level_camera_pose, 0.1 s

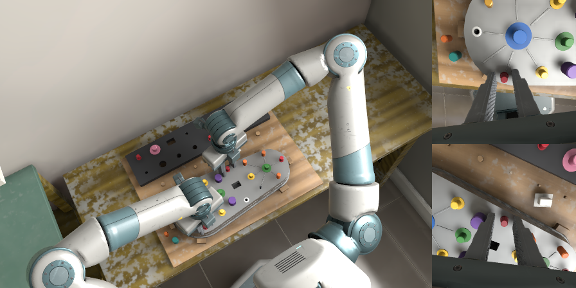R -57 1223 526, 0 100 0, 73 0 69, 31. L -124 1223 348, 0 100 0, 72 0 69, 27. Base. Camera 1292, -7 89 44, 100 8 0
R486806382500600500573500569031 L469806337500600500572500569027 B500500500

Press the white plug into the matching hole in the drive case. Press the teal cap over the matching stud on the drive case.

R486803382500600500573500569031 L469803337500600500572500569027
